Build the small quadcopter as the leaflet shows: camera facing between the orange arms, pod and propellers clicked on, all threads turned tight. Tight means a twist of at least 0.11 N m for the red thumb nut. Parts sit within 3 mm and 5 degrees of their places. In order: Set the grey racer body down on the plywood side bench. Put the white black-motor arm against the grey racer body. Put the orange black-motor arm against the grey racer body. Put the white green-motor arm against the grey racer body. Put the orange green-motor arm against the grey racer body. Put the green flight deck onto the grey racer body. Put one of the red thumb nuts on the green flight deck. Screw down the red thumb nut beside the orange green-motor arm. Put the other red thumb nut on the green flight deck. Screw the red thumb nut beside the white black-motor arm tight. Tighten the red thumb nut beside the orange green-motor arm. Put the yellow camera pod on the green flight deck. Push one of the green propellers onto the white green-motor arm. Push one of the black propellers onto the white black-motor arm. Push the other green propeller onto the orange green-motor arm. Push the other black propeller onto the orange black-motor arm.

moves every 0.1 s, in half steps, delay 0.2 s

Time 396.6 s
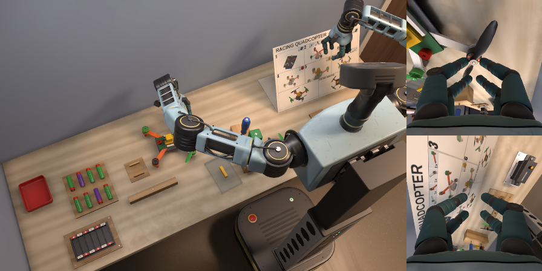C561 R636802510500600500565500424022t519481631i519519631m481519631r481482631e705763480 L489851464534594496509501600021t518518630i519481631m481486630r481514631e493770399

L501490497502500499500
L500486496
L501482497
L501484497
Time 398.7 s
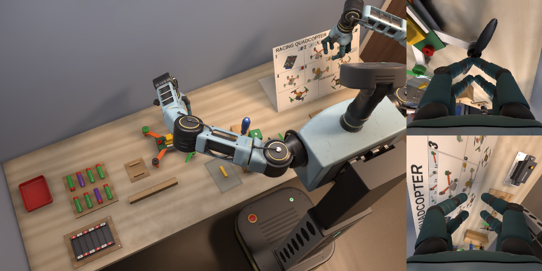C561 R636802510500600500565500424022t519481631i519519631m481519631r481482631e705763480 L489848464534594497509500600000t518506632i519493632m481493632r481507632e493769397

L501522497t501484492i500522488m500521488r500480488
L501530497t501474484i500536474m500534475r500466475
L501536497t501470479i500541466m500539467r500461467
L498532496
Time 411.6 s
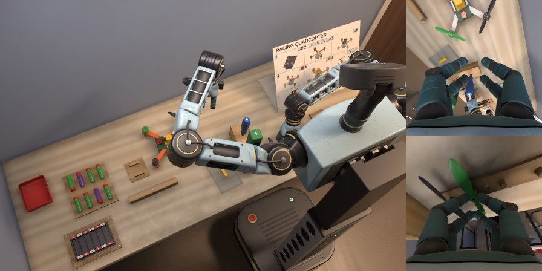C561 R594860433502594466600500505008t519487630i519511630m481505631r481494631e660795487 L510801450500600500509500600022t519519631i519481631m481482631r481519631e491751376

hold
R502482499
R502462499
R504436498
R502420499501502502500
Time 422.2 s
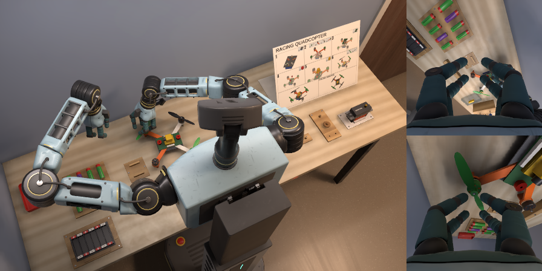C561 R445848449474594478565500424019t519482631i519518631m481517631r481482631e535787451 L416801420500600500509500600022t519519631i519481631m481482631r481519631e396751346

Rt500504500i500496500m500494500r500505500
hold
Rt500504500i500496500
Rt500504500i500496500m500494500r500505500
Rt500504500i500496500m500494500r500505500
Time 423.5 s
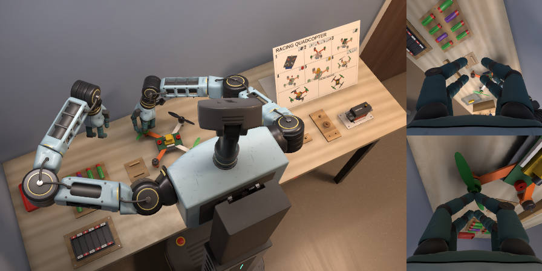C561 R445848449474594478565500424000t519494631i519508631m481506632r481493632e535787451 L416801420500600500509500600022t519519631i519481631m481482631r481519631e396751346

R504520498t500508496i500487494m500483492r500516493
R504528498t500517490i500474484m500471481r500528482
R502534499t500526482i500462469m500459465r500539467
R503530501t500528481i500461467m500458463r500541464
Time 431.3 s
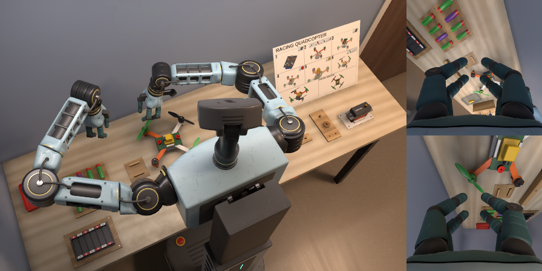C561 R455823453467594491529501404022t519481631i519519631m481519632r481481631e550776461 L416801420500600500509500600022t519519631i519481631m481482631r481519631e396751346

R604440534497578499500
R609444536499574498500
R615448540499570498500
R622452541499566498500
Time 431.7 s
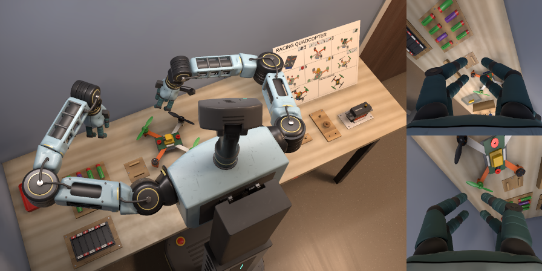C561 R474811460466594507480500402022t519481631i519519631m481519632r481481631e566771464 L416801420500600500509500600022t519519631i519481631m481482631r481519631e396751346

R627456544499560498500
R630458545499552498500
R635460547499546498500
R638464548499538498500
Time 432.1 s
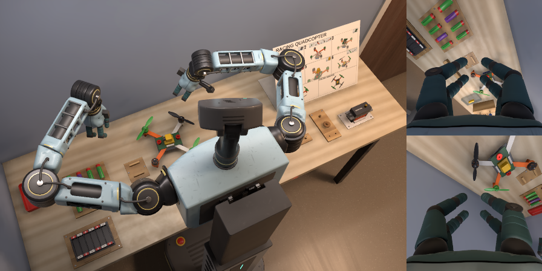C561 R492804467470594517451500413022t519481631i519519631m481519632r481481631e584768463 L416801420500600500509500600022t519519631i519481631m481482631r481519631e396751346

R641468551499530498500
R638472548499522498500
R620476542499514498500
R597480533499508498500
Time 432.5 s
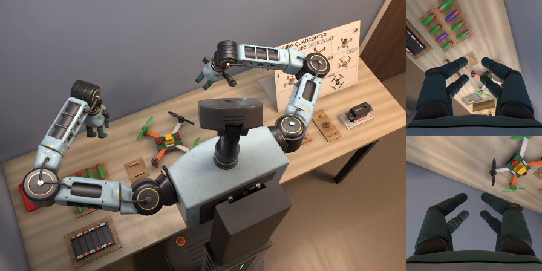C561 R515799475473594522435500424022t519481631i519519631m481519632r481481631e603766456 L416801420500600500509500600022t519519631i519481631m481482631r481519631e396751346

R561488520
L499500498
hold
hold
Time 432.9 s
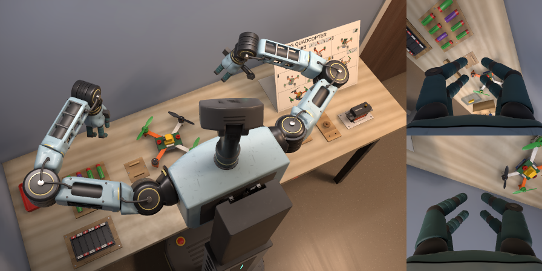C561 R527796479474594523433500426022t519481631i519519631m481519632r481481631e613765450 L416801420500600500509500600022t519519631i519481631m481482631r481519631e396751346

hold
hold
B497499500
B490495500
B478490500
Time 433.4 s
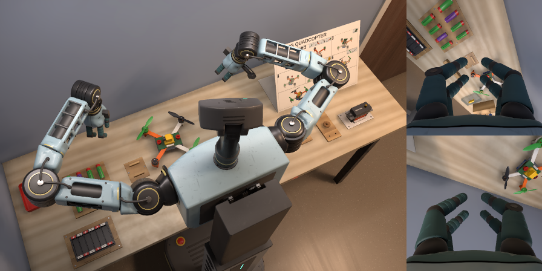C561 R527796479475594523433500426022t519481631i519519631m481519632r481481631e613765450 L416801420500600500509500600022t519519631i519481631m481482631r481519631e397751346

B466484500
B456480499
B448476499
B443474499
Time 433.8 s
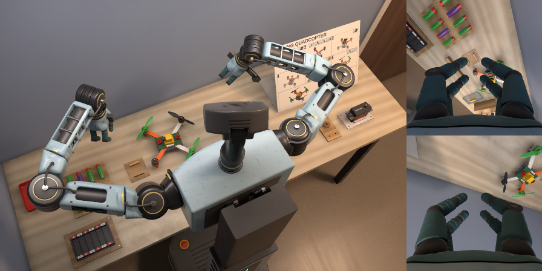C561 R538796470475594523433500426022t519481631i519519631m481519632r481481631e624765440 L426802411500600500509500600022t519519631i519481631m481482631r481519631e407751337

B440472499
B439472499
B441473499
B446475500
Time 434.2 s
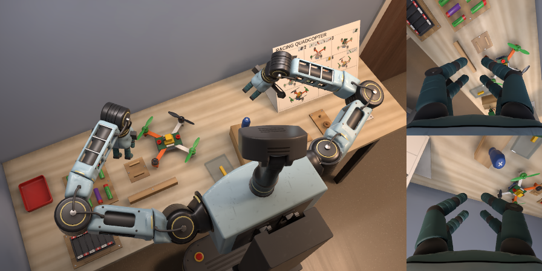C561 R557796455475594523433500426022t519481631i519519631m481519632r481481631e645765423 L445801397500600500509500600022t519519631i519481631m481482631r481519631e428751320

B453478500
B461482499
B472487499
B483493500
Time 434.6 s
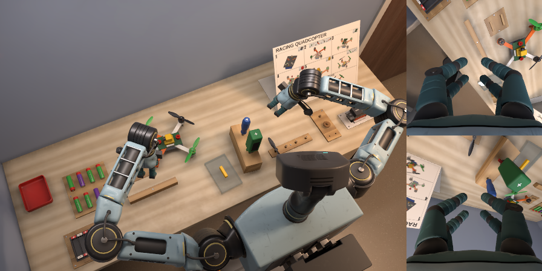C561 R576796439475594523433500426022t519481631i519519631m481519632r481481631e662765409 L464801381499600501509500600022t519519631i519481631m481482631r481519631e445751306

hold
hold
hold
hold
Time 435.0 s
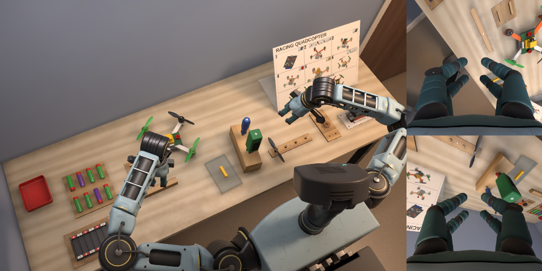C561 R580796435475594523432500426022t519481631i519519631m481519632r481481631e665765406 L469801377499600500509500600022t519519631i519481631m481482631r481519631e448751303

hold
hold
hold
hold
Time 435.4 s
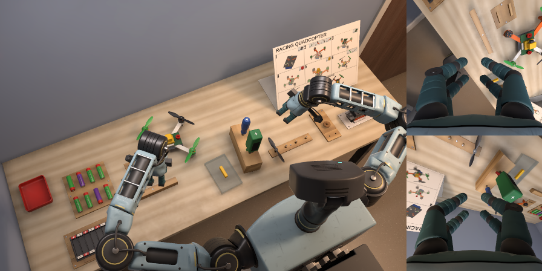C561 R580796435475594523432500426022t519481631i519519631m481519632r481481631e665765405 L468801377500600500509500600022t519519631i519481631m481482631r481519631e448751303

hold
hold
hold
R502520495
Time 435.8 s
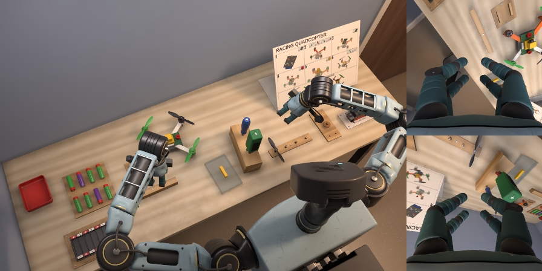C561 R580796436475594523432500426022t519481631i519519631m481519632r481481631e665765405 L468801377500600500509500600022t519519631i519481631m481482631r481519631e448751303

R502544495
R501580493
R501604493
R503624492
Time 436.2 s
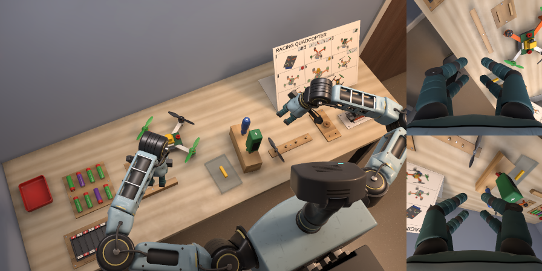C561 R580801435475594523432500426022t519481631i519519631m481519632r481481631e666767405 L468801377500600500509500600022t519519631i519481631m481482631r481519631e448751303

R503632492
R503636492
R502636495
R500630496
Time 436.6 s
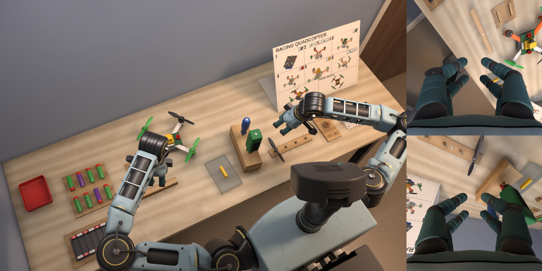C561 R580821434475594523432500426022t519481631i519519631m481519632r481481631e668772403 L468801377500600500509500600022t519519631i519481631m481482631r481519631e448751303

R501618497
R501596497e491524504
R501572497
R501542497
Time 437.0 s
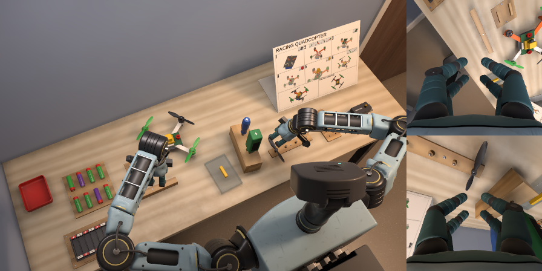C561 R580843434475594523433500426022t519481631i519519631m481519632r481481631e667778403 L468801377500600500509500600022t519519631i519481631m481482631r481519631e448751303

hold
hold
hold
hold
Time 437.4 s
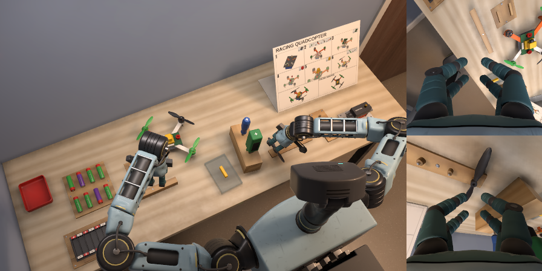C561 R580850434475594523432500426022t519481631i519519631m481519632r481481631e666780403 L468801377500600500509500600022t519519631i519481631m481482631r481519631e448751303

hold
R502510499
R503524501501500502500
R503540501
R502546499
R501544497
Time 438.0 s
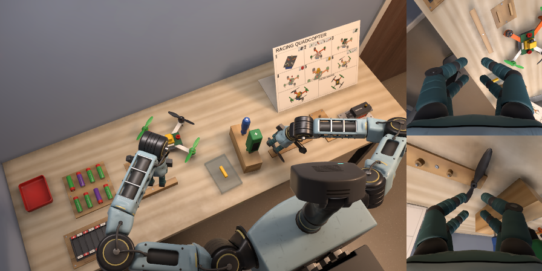C561 R580852434475594523432500426022t519481631i519519631m481519632r481481631e666781403 L468801377500600500509500600022t519519631i519481631m481482631r481519631e448751303

R501534497
R501520497
hold
hold
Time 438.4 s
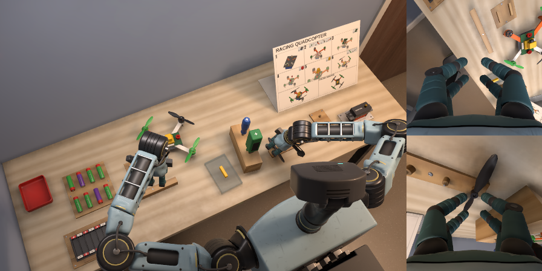C561 R580859434474594523433500426022t519481631i519519631m481519632r481481631e664783403 L468801377500600500509500600022t519519631i519481631m481482631r481519631e448751303

hold
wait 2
Rt500505500i500494500m500494500r500505500
hold
Rt500505500i500494500m500494500r500505500
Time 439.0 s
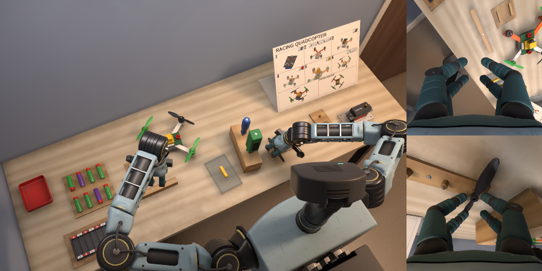C561 R580860434474594523432500426021t519481631i519519631m481518632r481482631e664783403 L468801377500600500509500600022t519519631i519481631m481482631r481519631e448751303

Rt500505500i500494500m500494500r500505500
Rt500505500i500494500m500494500r500505500
Rt500501500i500499500m500494500r500505500
Ri500499499m500494500r500505500
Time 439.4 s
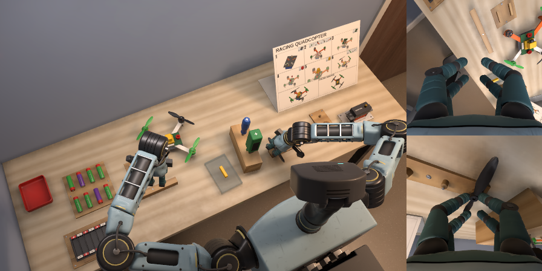C561 R580860434474594523433500426010t519487632i519513632m481511632r481488631e664783403 L468801377500600500509500600022t519519631i519481631m481482631r481519631e448751303

Rm500495500r500505500
Rr500505500
Rt500504498i500493497m500495497r500504498
Rt500509497i500487495m500489494r500509495
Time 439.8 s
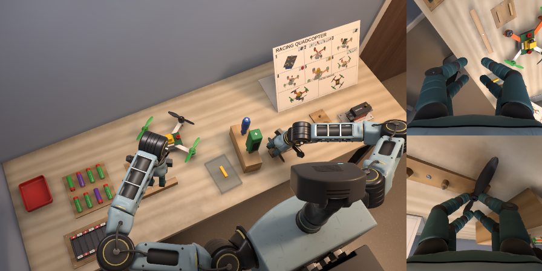C561 R580860434474594523432500426011t519486632i519513632m481506632r481492632e664783403 L468801377500600500509500600022t519519631i519481631m481482631r481519631e448751303

Rt500512495i500481492m500484491r500515492
Rr500515492
hold
hold
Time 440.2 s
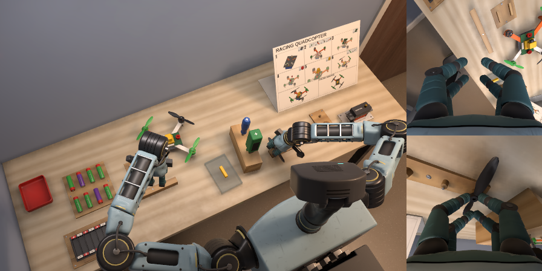C561 R580860434474594523433500426007t519488631i519512631m481505631r481493631e664783403 L468801377500600500509500600022t519519631i519481631m481482631r481519631e448751303

R502480499
R502460499
R502434499
R501418497
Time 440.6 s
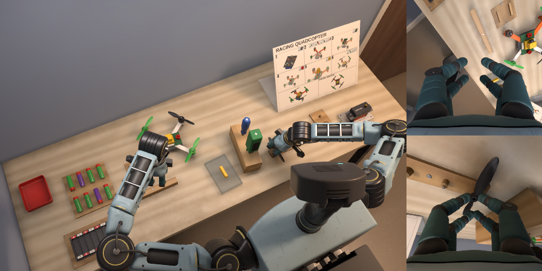C561 R580857434474594523433500426007t519488631i519512631m481505631r481494630e665782403 L468801377500600500509500600022t519519631i519481631m481482631r481519631e448751303

R501404497
R499394498
R500378500
R499366498e503460503
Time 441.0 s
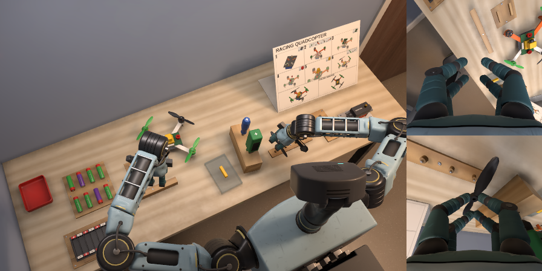C561 R580843434474594523432500426007t519488631i519512631m481505631r481494630e667778402 L468801377500600500509500600022t519519631i519481631m481482631r481519631e448751303

R501356497e502458504
R501354497e499456507
R501356497
R499364498
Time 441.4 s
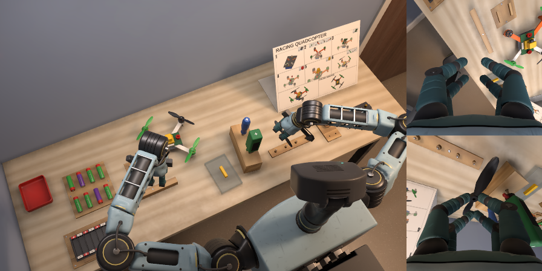C561 R580820434474594523432500426007t519488631i519512631m481505631r481494630e669771402 L468801377500600500509500600022t519519631i519481631m481482631r481519631e448750303

R499384498
R499412498
R502446499
hold
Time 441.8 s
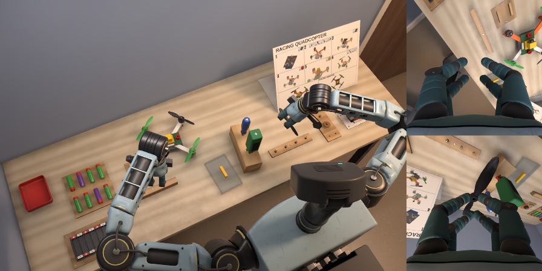C561 R580799434474594523432500426007t519488631i519512631m481505631r481494630e667766404 L468801377500600500509500600022t519519631i519481631m481482631r481519631e448751303

hold
hold
hold
B501503500
B503513500
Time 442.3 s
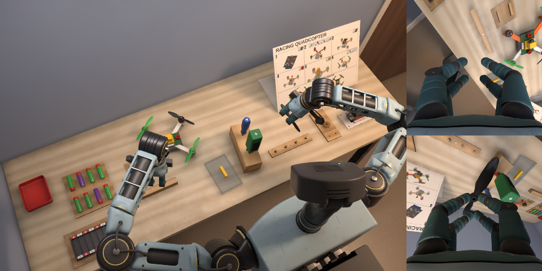C561 R580796434474594523432500426007t519488631i519512631m481505631r481494630e666765405 L468801377500600500509500600022t519519631i519481631m481482631r481519631e448751303

B507527500
B511540501
B513550501
B515558501
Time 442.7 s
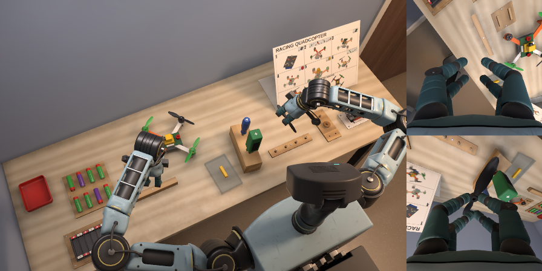C561 R572796433474594523433499426007t519488631i519512631m481505631r481494630e656765403 L460801375499600500509500600022t519519631i519481631m481482631r481519631e439751301

R498498496 B516561501
B516560501
B514555501
B512546501
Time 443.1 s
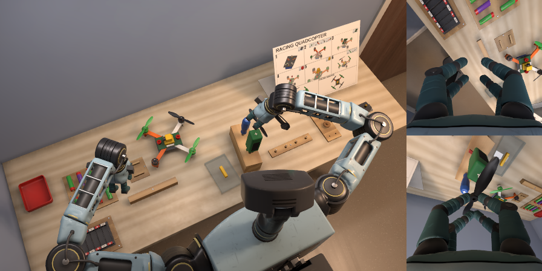C561 R541796427474594523433500426007t519488631i519512631m481505631r481494630e631765399 L430802370500600500509500600022t519519631i519481631m481482631r481519631e414751296

B509535501
B505522500
hold
hold
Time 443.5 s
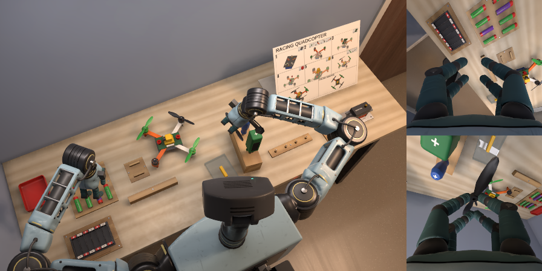C561 R527796424475594523433500426007t519488631i519512631m481505631r481494630e615765396 L416802367500600500508500600022t519519631i519481631m481482631r481519631e398751293

hold
hold
hold
hold
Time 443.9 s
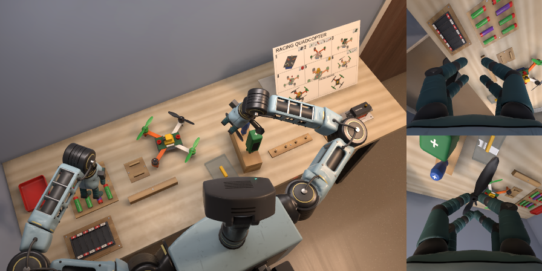C561 R530796425474594523433499426007t519488631i519512631m481505631r481494630e615765396 L418801367499600500509500600022t519519631i519481631m481482631r481519631e398751293

hold
hold
hold
hold
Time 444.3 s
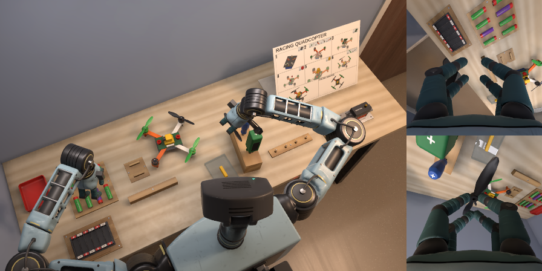C561 R529796424474594523433500426007t519488631i519512631m481505631r481494630e615765396 L417801367500600500509500600022t519519631i519481631m481482631r481519631e398751293

hold
hold
R476504495
R449510491
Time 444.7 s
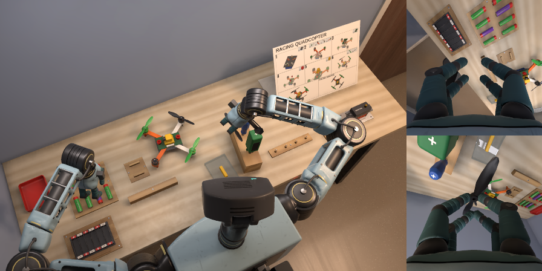C561 R529796425474594523433500426007t519488631i519512631m481505631r481494630e615765396 L417801367500600500509500600022t519519631i519481631m481482631r481519631e398751293

R412520487500496500500
R384526484500492500500
R366534481501488502500
R359538480501484502500
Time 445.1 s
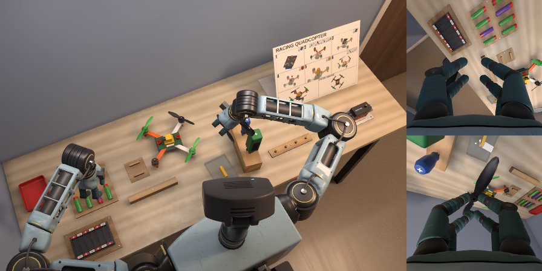C561 R517799423474594522434500425007t519488631i519512631m481505631r481494630e605767403 L418801367500600500509500600022t519519631i519481631m481482631r481519631e398751293

R361542479501478502500
R363546480499474503500e383514526
R368552482500468504500e389520515
R371560483500464504500e394524506
